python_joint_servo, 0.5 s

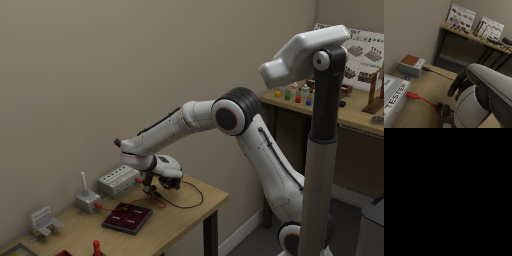R joints -15 29 99 -67 72 119, 679 11 29, 25 -2 -97, -2 -100 1, 11, tips 25 44 155, 25 90 157, 9 62 105, -14 57 94, -31 55 85. Torso joints 474. Camera -498 836 1006, 68 -57 -46, -65 -76 -3
arm.servo_j([-0.269, 0.505, 1.720, -1.172, 1.255, 2.069])
arm.gripper.move(0.011)
arm.move_thumb(0.025, 0.044, 0.155)
arm.move_index(0.025, 0.090, 0.157)
arm.move_middle(0.009, 0.062, 0.105)
arm.move_ring(-0.014, 0.057, 0.094)
arm.move_little(-0.031, 0.055, 0.085)
torso.move(0.474)

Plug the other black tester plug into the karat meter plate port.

arm.servo_j([-0.269, 0.521, 1.724, -1.166, 1.237, 2.084])
arm.move_ring(-0.014, 0.057, 0.093)
arm.move_little(-0.030, 0.055, 0.085)
